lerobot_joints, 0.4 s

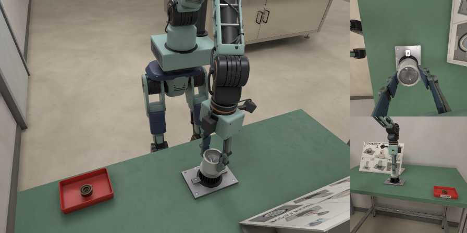R joints 1 46 -14 79 12 56 55, 613 -108 963, 1 -1 -100, 95 30 1, 57. Torso joints 409. Base. Camera 1011 -373 1506, -72 26 -65, 32 95 3
{"j1.pos": 1.2, "j2.pos": 46.3, "j3.pos": -14.5, "j4.pos": 78.7, "j5.pos": 12.1, "j6.pos": 55.9, "j7.pos": 54.6, "grip.pos": 41, "t1.pos": 409.0, "forward.pos": 0.0, "left.pos": 0.0, "turn_left.pos": 0.0}

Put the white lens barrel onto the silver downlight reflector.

{"j1.pos": -5.2, "j2.pos": 47.9, "j3.pos": -25.2, "j4.pos": 79.0, "j5.pos": 22.0, "j6.pos": 57.3, "j7.pos": 96.8, "grip.pos": 32, "t1.pos": 409.0, "forward.pos": -0.1, "left.pos": 0.0, "turn_left.pos": 0.0}
